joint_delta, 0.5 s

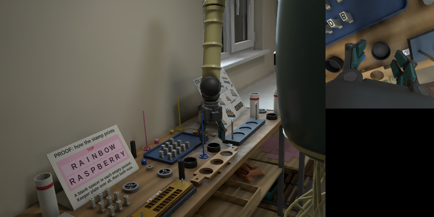R joints 121 36 -4 124 58 16 -38, 488 -411 57, 1 0 -100, -79 -61 -1, 76. Torso joints 801. Camera 140 784 558, 42 -87 -27, -91 -41 -8

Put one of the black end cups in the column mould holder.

R461530530488464529516493
